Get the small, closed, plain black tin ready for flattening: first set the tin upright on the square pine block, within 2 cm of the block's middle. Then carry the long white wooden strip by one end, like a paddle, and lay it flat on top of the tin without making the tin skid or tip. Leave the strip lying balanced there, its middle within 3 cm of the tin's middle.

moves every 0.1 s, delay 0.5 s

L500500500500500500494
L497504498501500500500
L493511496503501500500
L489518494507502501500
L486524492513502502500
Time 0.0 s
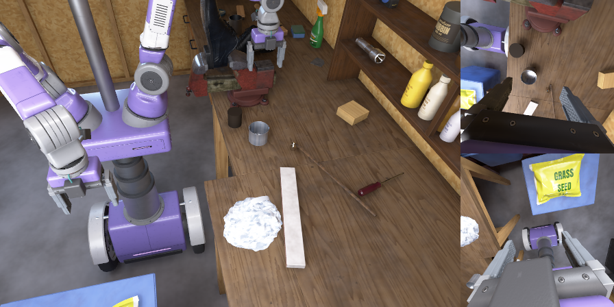C546 R426658360500600500402500479094e376587415 L534654502500600500598500521094e464570491

L485527492516503502500
L484528492517504502500
L483529491518503502500
L482528491518503502500
L483528491518503502500
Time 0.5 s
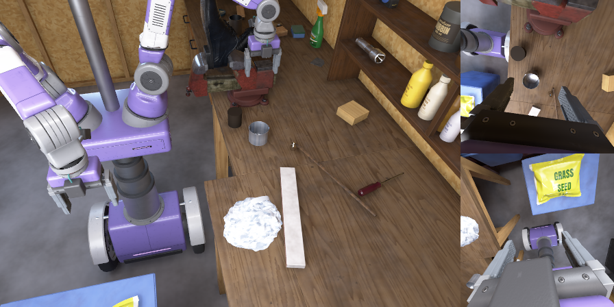C546 R426658360500600500402500479094e376587415 L530660500499600508598500520088e463570491

L483528492518503502500
L484528493517504502500
L484528494517503502500
L485529497517503502500
L486530501516503502500
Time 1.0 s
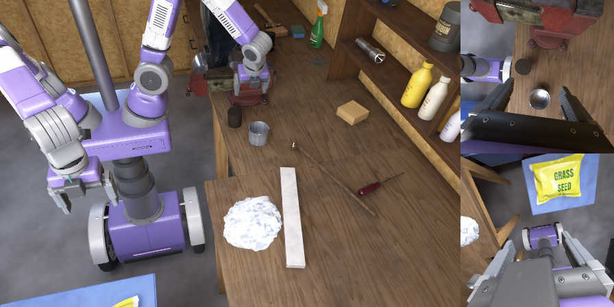C546 R426658360500600500402500479094e376587415 L521676495496591541599498513088e469572488

L489527505512502501500
L493522509
L496513508501500500500
L498505504
hold
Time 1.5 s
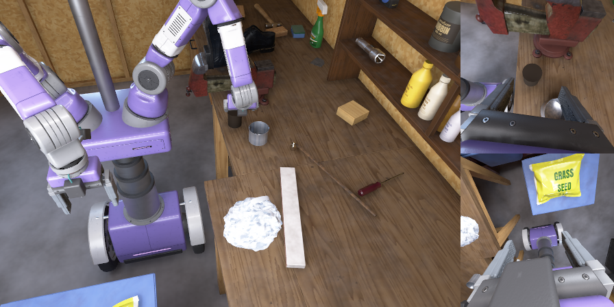C546 R426658360500600500402500479094e376587415 L512692492496573569600500506088e490582482

hold
L500500501500500500492
L500506507
L499512514
L499518519e511512507
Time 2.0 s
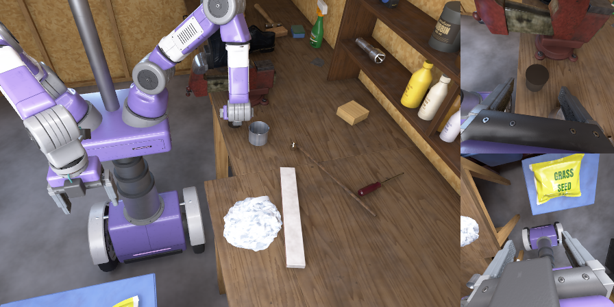C546 R426658360500600500402500479094e376587415 L510700495497567574600500504088e501592478

L499521523
L499519521
L499515517
L499510511
L500506507
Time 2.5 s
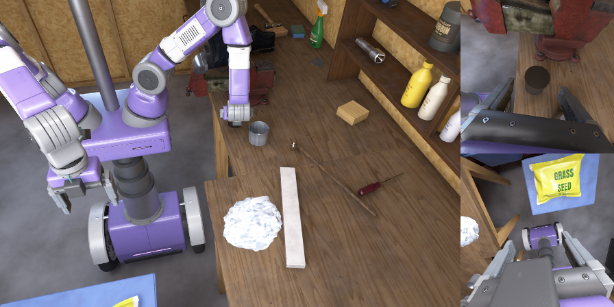C546 R426658360500600500402500479094e376587415 L509704499497567574600500504082e502593479

hold
L500501501
hold
L500500500500500500460
L500500500500500500460
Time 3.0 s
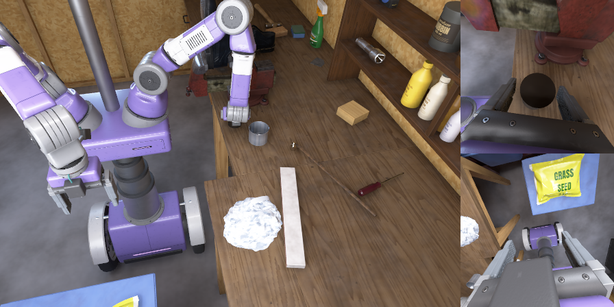C546 R426658360500600500402500479094e376587415 L509712508497567574600500504080e508600482

L500500500500500500460
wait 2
L500500500500500500460
L500500500500500500490
L500500500500500500490
L500500500500500500490
hold
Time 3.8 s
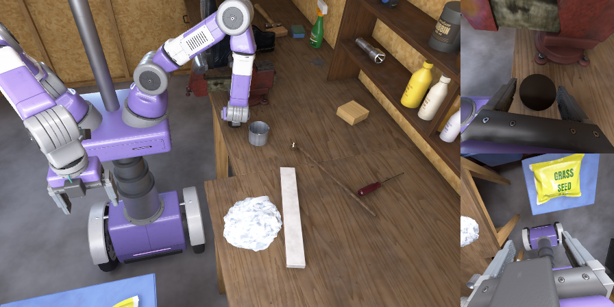C546 R426658360500600500402500479094e376587415 L509713509497567574600500504071e508600482

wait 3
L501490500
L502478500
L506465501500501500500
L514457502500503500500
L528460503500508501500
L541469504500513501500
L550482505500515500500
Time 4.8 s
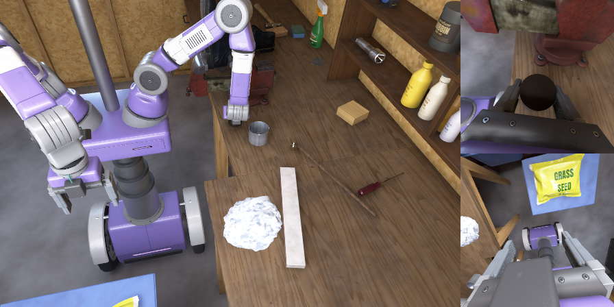C546 R426658360500600500402500479094e376587415 L509710509497567574600500504061e507599482

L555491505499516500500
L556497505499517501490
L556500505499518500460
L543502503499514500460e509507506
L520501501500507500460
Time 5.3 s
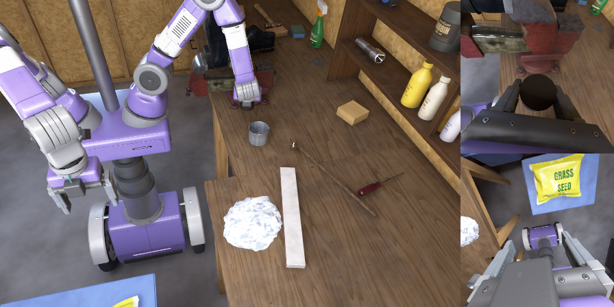C546 R426658360500600500402500479094e376587415 L524691510507568573599501490061e492584485

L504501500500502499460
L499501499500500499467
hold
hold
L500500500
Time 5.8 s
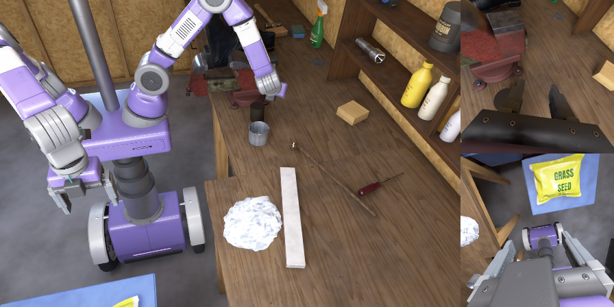C546 R426658360500600500402500479094e376587415 L550690513525569568593502463040e495586487

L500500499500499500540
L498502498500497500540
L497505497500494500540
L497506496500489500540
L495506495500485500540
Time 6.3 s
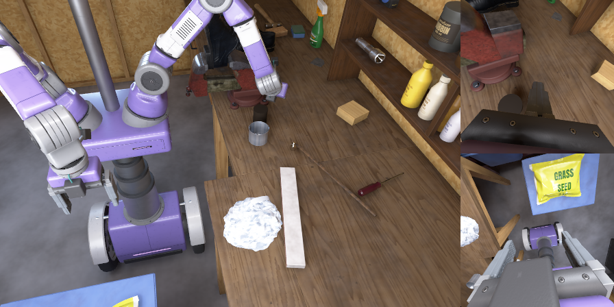C546 R426658360500600500402500479094e376587415 L550690513526569568593501463000e496587487

L494506495500484500540
L494506495500483500540
L494506495500483500540
L494506494500483500533
L494507494501483500500
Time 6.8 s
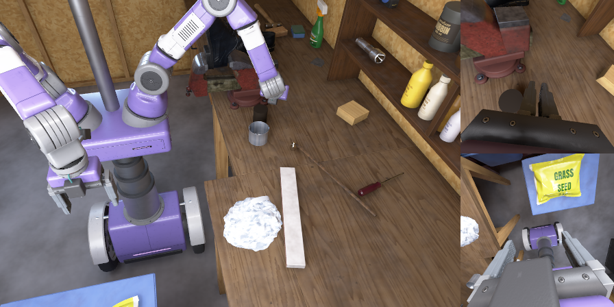C546 R426658360500600500402500479094e376587415 L549692511517569571597501475019e498589487

L495507494501483500500
L495506494500483500500
L494506494500483500500
L494507493500483500500
L495506493500483499500
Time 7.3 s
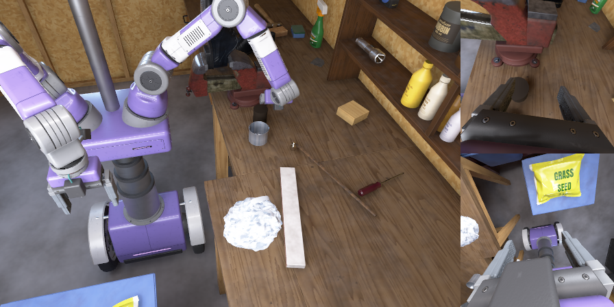C546 R426658360500600500402500479094e376587415 L545695508494569573600501507088e505596485

L495506494500484499500
L495506494500486500500e507512504
L496505495500490500500
L497504496500494500500
hold
